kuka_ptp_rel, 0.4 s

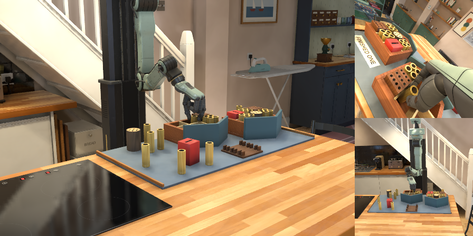R joints 23 -6 124 23 -88 -35, 477 -70 1033, 0 0 -100, 96 29 0, 14, tips 19 34 148, 20 81 150, 8 53 80, -13 50 71. Torso joints 831. Base. Camera 1713 -1405 1494, -69 68 -25, 71 71 0

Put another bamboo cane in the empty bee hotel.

PTP_REL {A1 0.02, A2 0.45, A3 0.98, A4 0.00, A5 -1.31, A6 0.53}
GRIP(15.3)
SET_thumb({thumb_x -0.3, thumb_y -1.7, thumb_z 0.3})
SET_index({index_x 0.0, index_y 1.3, index_z 0.1})
SET_middle({middle_x 0.1, middle_y 0.6, middle_z 1.2})
SET_ring({ring_x 0.0, ring_y -1.0, ring_z 3.1})
